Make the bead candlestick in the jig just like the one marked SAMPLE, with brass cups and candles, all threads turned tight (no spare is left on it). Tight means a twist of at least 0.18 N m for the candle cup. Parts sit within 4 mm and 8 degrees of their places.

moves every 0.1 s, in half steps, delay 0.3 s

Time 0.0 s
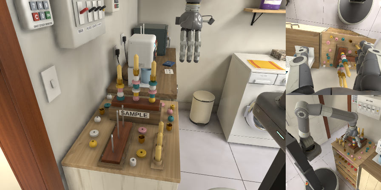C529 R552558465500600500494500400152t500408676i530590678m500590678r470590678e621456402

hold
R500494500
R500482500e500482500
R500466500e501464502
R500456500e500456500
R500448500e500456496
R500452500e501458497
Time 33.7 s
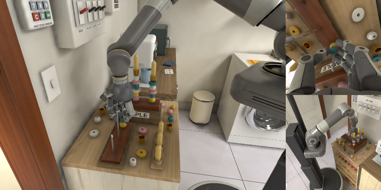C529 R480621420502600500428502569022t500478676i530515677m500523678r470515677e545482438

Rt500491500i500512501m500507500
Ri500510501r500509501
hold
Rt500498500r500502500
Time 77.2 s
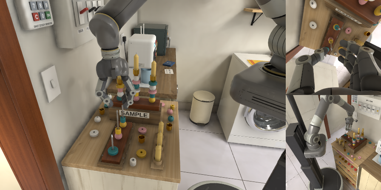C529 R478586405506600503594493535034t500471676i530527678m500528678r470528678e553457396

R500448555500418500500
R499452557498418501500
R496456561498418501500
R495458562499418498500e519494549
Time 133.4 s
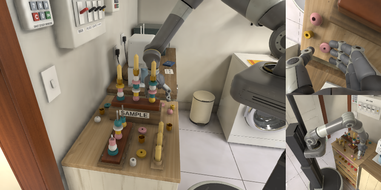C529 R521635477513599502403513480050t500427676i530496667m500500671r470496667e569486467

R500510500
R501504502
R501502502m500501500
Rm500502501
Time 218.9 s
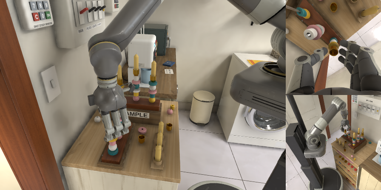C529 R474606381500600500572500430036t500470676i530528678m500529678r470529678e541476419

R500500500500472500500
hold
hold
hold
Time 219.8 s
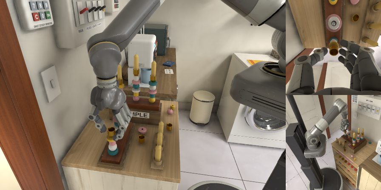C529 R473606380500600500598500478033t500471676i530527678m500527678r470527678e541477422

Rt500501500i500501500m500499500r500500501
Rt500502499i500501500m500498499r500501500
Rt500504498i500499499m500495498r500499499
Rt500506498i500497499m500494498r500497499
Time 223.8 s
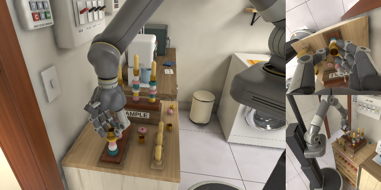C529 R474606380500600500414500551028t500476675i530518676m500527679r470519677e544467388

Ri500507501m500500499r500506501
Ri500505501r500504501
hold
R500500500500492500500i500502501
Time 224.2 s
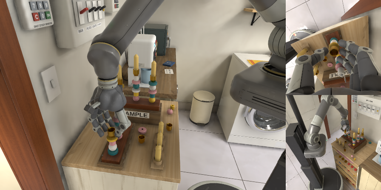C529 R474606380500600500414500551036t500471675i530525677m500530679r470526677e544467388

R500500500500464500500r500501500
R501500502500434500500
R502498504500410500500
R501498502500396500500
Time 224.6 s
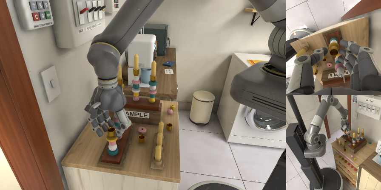C529 R474606380500600500408500540036t500470675i530528678m500529678r470528678e544468389

R501500502500392500500
R501500502500390500500
R499500503500390500500
R499500503500392500500
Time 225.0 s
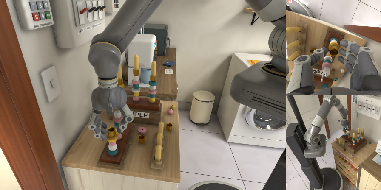C529 R474606380500600500410500456036t500470675i530528678m500529678r470528678e543468397

R498500501500392500500
R498500501500392500500
R498500501500394500500
R497498499500396500500
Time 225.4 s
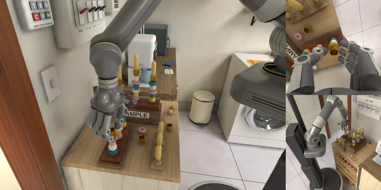C529 R474606381500600500465500406036t500470675i530528678m500529678r470528678e542470406

R499498498500396500500
R499500498500398500500
R500500500500412500500
R498500501500428500500
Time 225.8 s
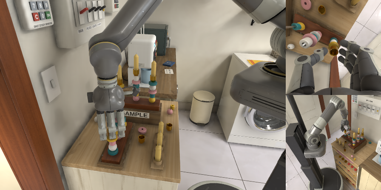C529 R474606381500600500545500411036t500470675i530528678m500529678r470528678e542473414

R500502500500460500500
R500500500500488500500
hold
hold
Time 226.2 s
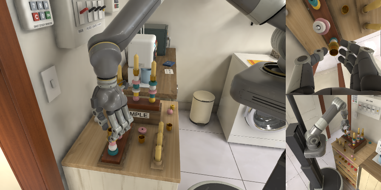C529 R473606381500600500584500446036t500470675i530528678m500529678r470528678e541475418

R500500500t500503500i500496500m500496500r500496500
Rt500511500i500488500m500488500r500488500
hold
Rt500501500i500499500m500500499r500500499
Rt500506497i500500498m500497497r500500498
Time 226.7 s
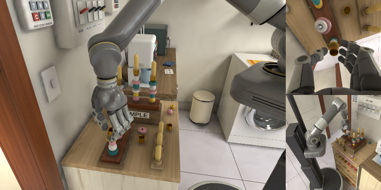C529 R473606381500600500584500446033t500471675i530527678m500527678r470527678e541475418

Rt500515493i500496497m500491496r500497497
Rt500522490i500490496m500487496r500491497
Ri500492497m500487496
Rt500520492i500492498m500482495r500491498
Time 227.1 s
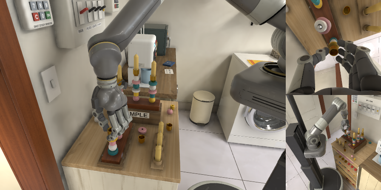C529 R473606381500600500584500446024t500477675i530520677m500524678r470520676e541475418

R499498498m500479494
R497498499i500496499m500478494
Ri500497500m500476493r500497500
R498498501500504500500t500518493m500475493r500498500
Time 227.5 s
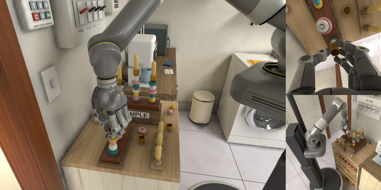C529 R473606381500600500584500446022t500482673i530510674m500527678r470510674e541475418

R501498502500530500500t500518492i500498500r500498500
R502500504501562502500
R504500503503584501500t500520492i500498500m500474492r500498500
R505500502503598501500
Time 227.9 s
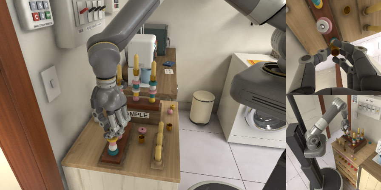C529 R473606381501600499582499442022t500482674i530507674m500527679r470507674e541475418

R504500500501604502500
R504500500500606500500t500517492m500475492r500501500
R504500500500606500500t500515493i500502500m500479494
R505500497502604499500t500513494i500503501m500480495r500503501
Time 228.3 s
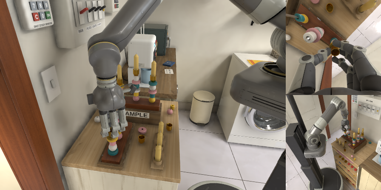C529 R473606381500600500527500404022t500482675i530505674m500527679r470505674e542472412

R505500497502606499500t500512495r500503501e504486452
R503500496502610499500i500502501m500478493
R503500496502610499500
R503500496501610502500m500478493
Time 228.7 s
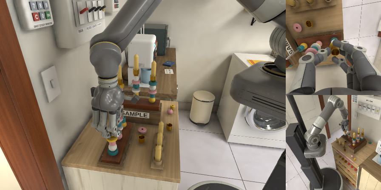C529 R474606381500600499440500420022t500482675i530507674m500527679r470507674e543469404

R503500496501600502500
R501500497502582499500
R500500500502552499500
R500500504500520500500
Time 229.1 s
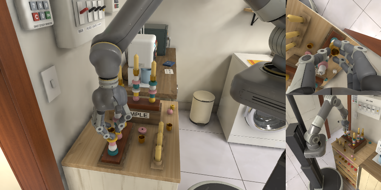C529 R475606380499600500402499481023t500481675i530508675m500527679r470509674e544467395

hold
hold
Rm500480494
Rt500506498m500491498
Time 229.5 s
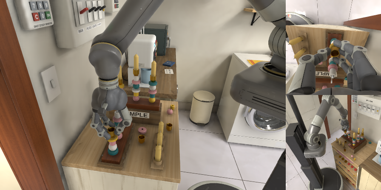C529 R475606379499600500401500513022t500481675i530508675m500527679r470509674e544467392

Rt500499500m500501500
Rt500498500i500502500m500502500r500502500
Rt500497500i500504500m500503500r500504500
Rt500496499i500505500m500503499r500505500
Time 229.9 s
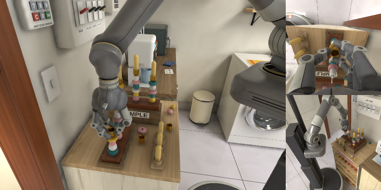C529 R475606380499600500401500513024t500481675i530508675m500528680r470509674e544467392

Rt500490500i500515502m500507499r500514502
Rt500489501i500517503m500505499r500516503
Rt500491501i500515503m500500499r500515503
Ri500509502
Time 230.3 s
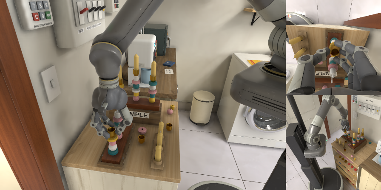C529 R475606380500600500401500513036t500474675i530517676m500533679r470517675e544467392

Ri500505501r500505501
R497498499m500498500
R496494500
R496484502
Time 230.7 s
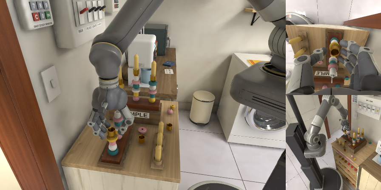C529 R475606380500600500401500513041t500468676i530529678m500532678r470529678e544467392

R501472502500496500500
R510464502500482500500r500501500
R521462505500466500500
R535468511500448500500
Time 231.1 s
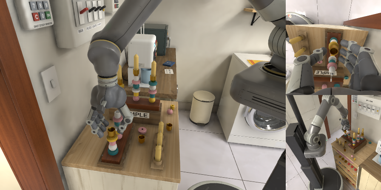C529 R474603380500600500401500511040t500467676i530530678m500531678r470530678e545465392

R548482517500434500500
R553498522500428500500
R554510525502424499500
R549522528502424499500
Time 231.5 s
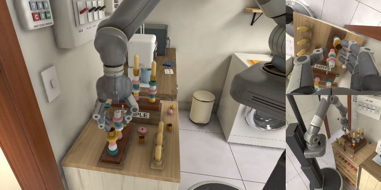C529 R483596383499600500406499466040t500467676i530530678m500531678r470531678e552458398

R545530533499424498500
R538540536499424498500
R532548538500424500500
R527556538502426499500
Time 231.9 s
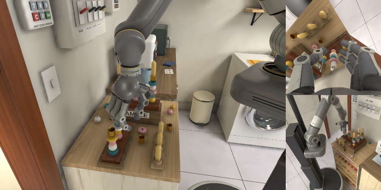C529 R493601389499600500435499424040t500467676i530530678m500531678r470531678e555456407

R523560538502428499500
R517564536500434500500
R516566530500442500500
R513554520500462500500
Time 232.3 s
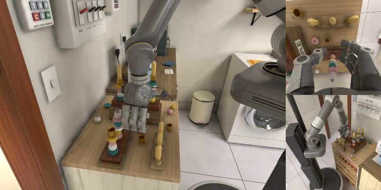C529 R499613397500600500488500401040t500467676i530530678m500531678r470531678e551462416

R506534508500482500500
R502516504
R501506502
R500502500
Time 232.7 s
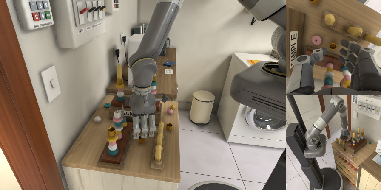C529 R501625402500600500519500402040t500467676i530530678m500531678r470531678e546470422

R500502500
hold
hold
hold
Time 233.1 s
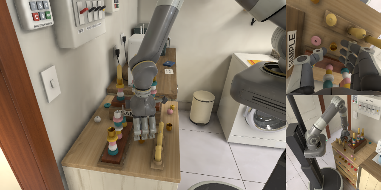C529 R501626402500600500519500402040t500467676i530530678m500531678r470531678e546470421

R500506500t500501500i500499500m500499500r500499500
R500516500
R501530502500498500500
R499536503
R500532500
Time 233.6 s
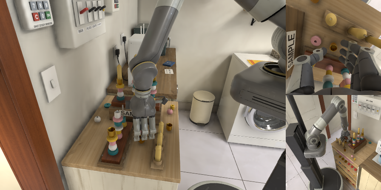C529 R501628402500600500519500402039t500468676i530529678m500530678r470530678e545472421

R500522500
R500512500
R500504500
hold
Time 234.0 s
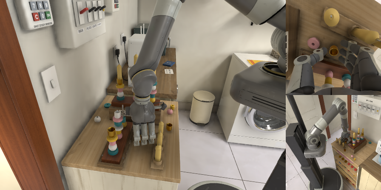C529 R501634402500600500520500402039t500468676i530529678m500530678r470530678e541477420

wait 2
Rt500505500i500495500m500495500r500492500
Rr500490500
Rt500505500i500495500m500494500r500495500
Rt500505500i500495500m500494500r500495500
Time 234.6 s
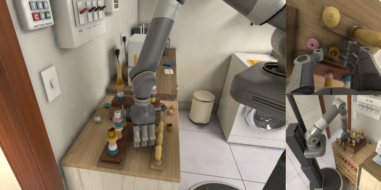C529 R501635402500600500520500402039t500468676i530529678m500530678r470530678e541477420

Rt500505500i500495500m500494500r500498500
Rt500501500i500499500m500499500r500499500
Rt500504498i500499499m500498498r500499499
Rt500507497i500498499m500496498r500497499
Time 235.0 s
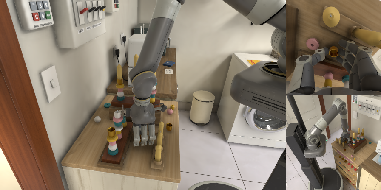C529 R501635402500600500520500402026t500474676i530522678m500524679r470521678e541477420

Rt500509497i500497499m500494498r500496499
R500500500i500497499m500493498r500496499
R500496500m500492498
R500490500i500498500m500491498
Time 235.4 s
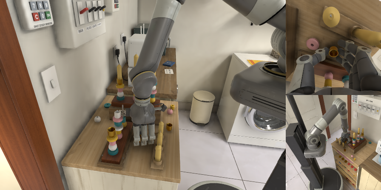C529 R501635402500600500520500402025t500477675i530520677m500525678r470519677e541477420

R498474501i500498500r500499500
R494456501r500499500
R484438500500496500500m500490497
R472422499500492500500
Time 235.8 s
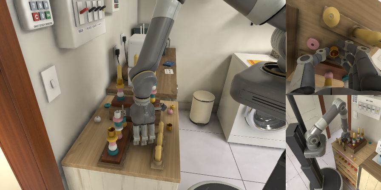C529 R501633402500600500520500402024t500478675i530518677m500525679r470516676e542475421

R468410499500482500500
R470406500499466498500
R475408500499454498500
R475410500500446500500
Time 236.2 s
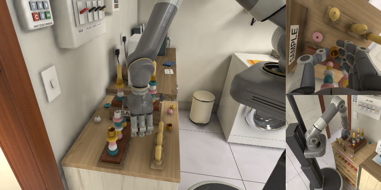C529 R497618402500600500525500403024t500478675i530517677m500525679r470516676e550466423

R467418497500442500500
R455426497499438498500
R448440496498440496500
R447458494498444496500
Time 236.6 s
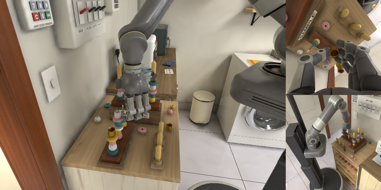C529 R491598402499600500558500419024t500478675i530517677m500525679r470516676e558460427

R456474494499456498500
R472488495500474500500
R486496499500486500500
R496500500
